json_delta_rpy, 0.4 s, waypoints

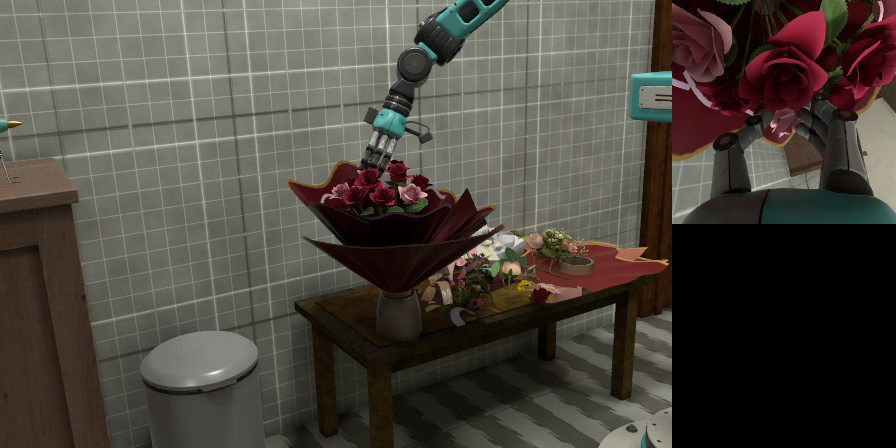R 443 566 368, 1 49 -87, -88 41 22, 25, tips 0 -20 121, 19 18 123, 0 20 123, -19 18 123. Camera -714 1235 604, 86 -43 -25, -46 -89 -6

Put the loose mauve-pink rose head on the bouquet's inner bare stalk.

{"arm": {"position": {"x": 0.0, "y": 0.2, "z": -0.3}, "grip": 0.36, "thumb": {"thumb_x": 0.0, "thumb_y": -7.2, "thumb_z": 0.1}, "index": {"index_x": 0.0, "index_y": 8.6, "index_z": 0.0}, "middle": {"middle_x": 0.0, "middle_y": 5.6, "middle_z": 0.1}, "ring": {"ring_x": 0.0, "ring_y": 7.8, "ring_z": 0.6}}}
